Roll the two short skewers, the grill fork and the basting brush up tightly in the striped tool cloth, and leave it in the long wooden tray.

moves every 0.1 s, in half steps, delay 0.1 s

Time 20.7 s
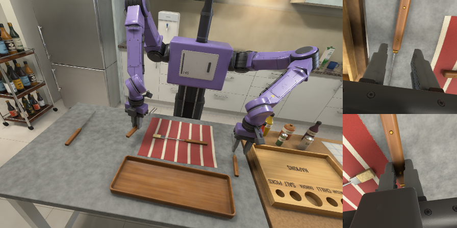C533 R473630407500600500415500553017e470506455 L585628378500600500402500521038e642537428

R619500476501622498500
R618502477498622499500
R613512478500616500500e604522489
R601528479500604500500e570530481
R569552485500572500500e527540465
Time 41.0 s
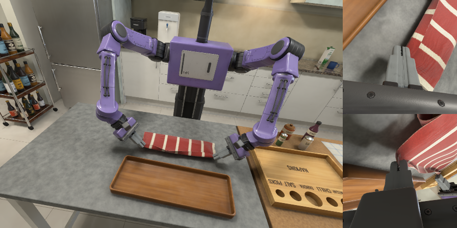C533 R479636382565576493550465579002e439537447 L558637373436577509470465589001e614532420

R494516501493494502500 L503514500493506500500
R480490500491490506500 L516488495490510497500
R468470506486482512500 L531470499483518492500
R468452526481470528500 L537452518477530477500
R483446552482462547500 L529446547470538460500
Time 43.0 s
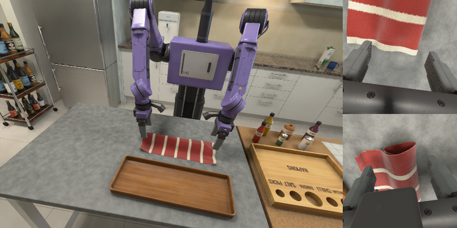C533 R480635405511599499511500599084e468510450 L562635396490599501512500599084e580511438

R499554502 L504554505
R499542502500498500484 L502542504500500500484
R500526500 L500526503
R500514500500500500460 L499514502500500500460
R502504501499500502490 L500504500500500500490
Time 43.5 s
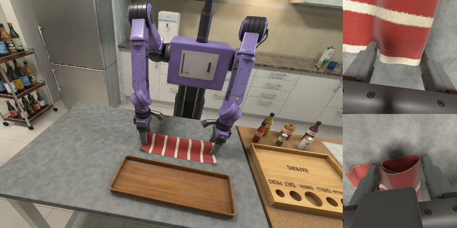C533 R480645405511599499510499599053e468516445 L562645397490599502511500599054e580516434

R500500500499500502490 L500500500500500500490
R500498500500500500490 L502498501500500500490
R500500500500500500490 L500500500500500500490
R500502500500500500490 L500502500500500500490
R500502500500500500490 L500502500500500500490
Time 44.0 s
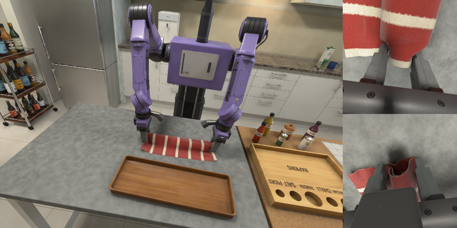C533 R480645405511599499510500599036e469516445 L562645397490599502511500599037e580516433

R500500500500500500490 L500500500500500500490
R500498500500500500490 L500500500500500500490
R500498500500500500490 L500500500500500500490
R499500502500500500490 L500500500500500500492
R500500500500500500491 L500500500500500500493
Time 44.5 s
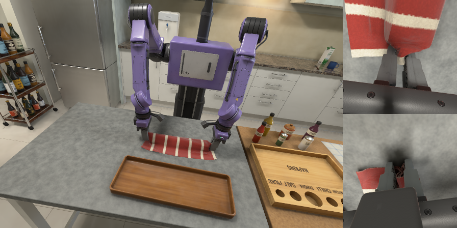C533 R480645405511599499510500599017e469516445 L562645396490599501511500599015e580516433

R502500501500500500492 L502500501500500500495
hold
R500502500
hold
hold
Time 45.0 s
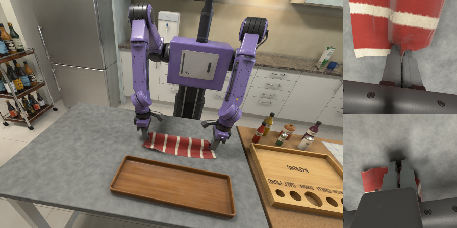C533 R480645406511599499510500599008e469516445 L562645397490599501511500599006e580516433

hold
R498478499 L498478499
R500452497 L498452496
R499426494 L499426492
R499416489 L499416489
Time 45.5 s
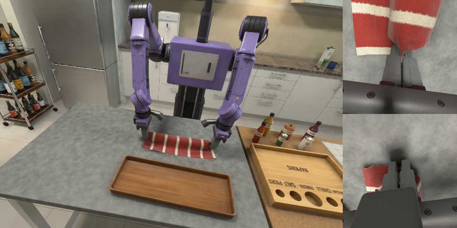C533 R480640405511599499510500599007e469512449 L562641396490599501511500599006e580512437

R497426468497502500500 L497426465497500500500
R493444440 L491446436497502500500
R490476414494504501500e495520481 L489478403494504501500
R487500395494504501500 L488502385494504501500
R487518389493504500500 L486516376493504502500
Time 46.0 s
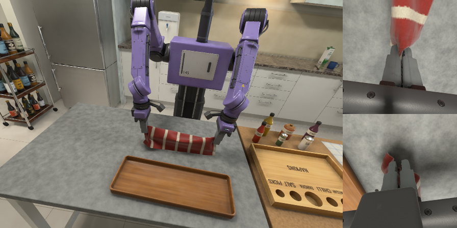C533 R479628397510599497511502599007e469509452 L561628387490599500512501599006e580510439

R487520389493504500500 L486520376492504501500
R487518395492504501500 L486518383492504501500
R488516400492504501500 L487518392492502501500
R489514409492502501500 L487516402492502501500
R489516416 L487516412492500501500
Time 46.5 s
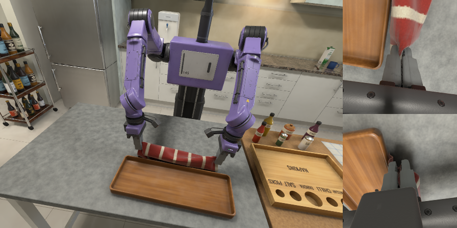C533 R476632374510599492514506599007e469521441 L558632362489599496515505599006e580525427

R490520424494500501500 L488518423492500501500
R491526433494500501500 L489524431
R491532443 L493532444
R492536454 L494538452
R495536464 L494538465
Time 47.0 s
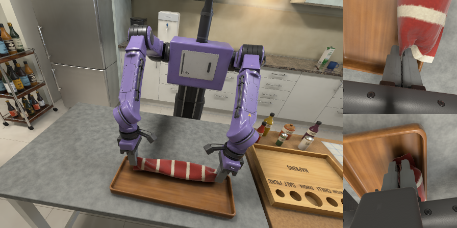C533 R474637358509599489514509599007e470535433 L556637345488599492515509598006e580540420

R497532475 L497534475
R499522484 L498522486
L500510493
hold
hold
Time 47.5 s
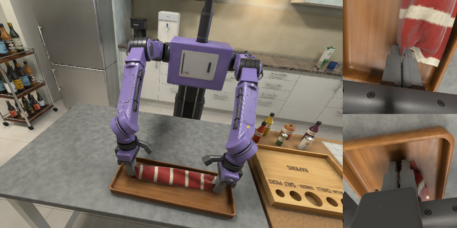C533 R473642352510599489514510598007e470545430 L555643340488599492515510598006e581551417

hold
hold
R498500499500500500524 L498500499500500500525
R497498500 L500496500
R490490503 L508490499
R485480503 L516478499
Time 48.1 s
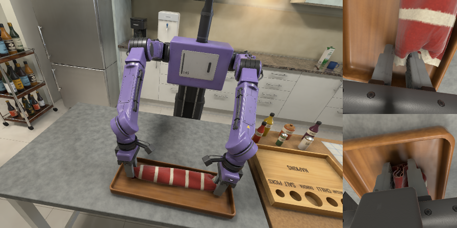C533 R473642352510599489515510598031e470544430 L555643340488599492515510598031e581551417

R481460505 L520462500
R482444507 L519444502
R486426512 L517428508
R490418523 L517418518
R494414548503500500500 L519412545503500500500
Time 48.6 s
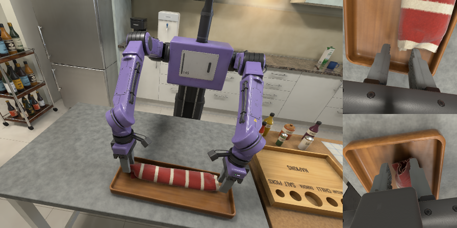C533 R469632354509599488515510598031e468535434 L559633340488599491515510598031e583540419

R499414570506500499500e485406552 L522414567506500499500
R502426577507500500500 L521424574508500499500
R502442567507500500500 L516442565
R501466541506500499500 L510466540
R501486518 L504486518
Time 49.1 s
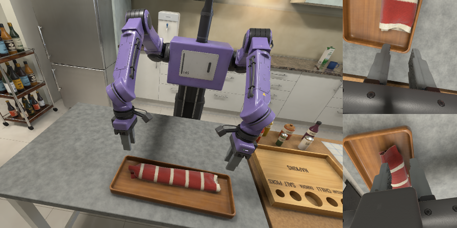C533 R469617366509599491515508599031e466520443 L562617351489599494515507599031e584523427

hold
hold
hold
hold
L502500501
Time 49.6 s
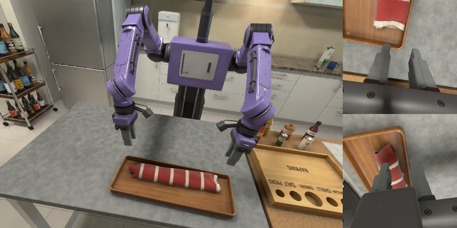C533 R469615368510599492515506599031e466518444 L563616354489599495515506599031e584520428

hold
hold
hold
hold
hold
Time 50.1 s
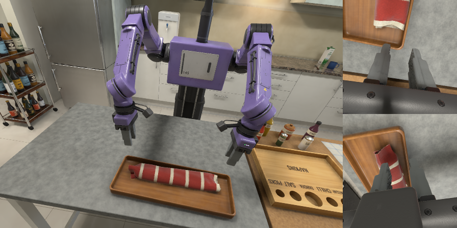C533 R469615368510599492515506599031e466518444 L563616354489599495515506599031e584520428

hold
hold
hold
hold
hold
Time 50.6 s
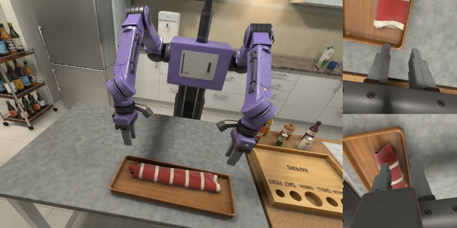C533 R469615368510599492515506599031e466518444 L563616354489599495515506599031e584520428

hold
hold
hold
hold
hold
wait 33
done
